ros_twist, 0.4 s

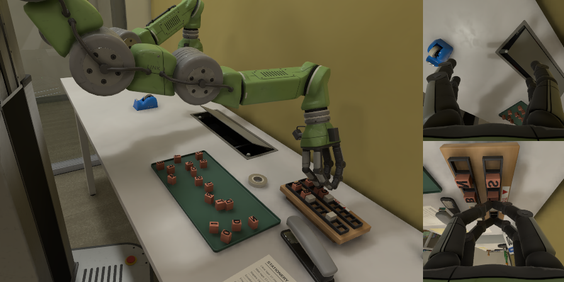R 657 -205 82, 12 -45 -88, 97 26 0, 0, tips 18 -8 146, 18 5 146, -18 6 147, -18 -6 147. L 409 422 162, 0 0 -100, 86 -50 0, 126, tips 18 74 147, 18 -74 147, -18 -74 147, -18 74 147. Base. Camera 233 -716 504, 21 85 -48, 98 -21 6

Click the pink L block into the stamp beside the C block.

right_twist: {linear: {x: -0.005, y: 0.001, z: -0.017}, angular: {x: 0.00, y: 0.00, z: 0.00}}
right_gripper: {position: 0.000}
right_thumb: {thumb_x: 0.000, thumb_y: 0.004, thumb_z: -0.005}
right_index: {index_x: 0.000, index_y: -0.011, index_z: -0.006}
right_middle: {middle_x: 0.000, middle_y: -0.011, middle_z: -0.006}
right_ring: {ring_x: 0.000, ring_y: 0.010, ring_z: -0.006}
left_twist: {linear: {x: -0.001, y: 0.000, z: 0.000}, angular: {x: 0.00, y: 0.00, z: 0.00}}
left_gripper: {position: 0.126}
left_thumb: {thumb_x: 0.000, thumb_y: 0.000, thumb_z: 0.000}
left_index: {index_x: 0.000, index_y: 0.000, index_z: 0.000}
left_middle: {middle_x: 0.000, middle_y: 0.000, middle_z: 0.000}
left_ring: {ring_x: 0.000, ring_y: 0.000, ring_z: 0.000}
cmd_vel: {linear: {x: 0.000, y: 0.000}, angular: {z: 0.000}}
